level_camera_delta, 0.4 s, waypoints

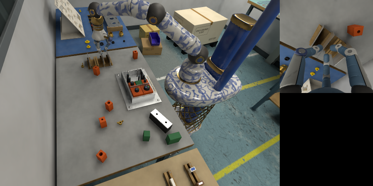R -212 593 850, 0 100 0, -91 0 -41, 24, tips 0 -20 147, 17 10 146, -17 10 147. Base. Camera 705, 5 77 64, 100 -7 0

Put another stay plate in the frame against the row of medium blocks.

R487514512500510501501t500500500i500500500m500500500 B500500500
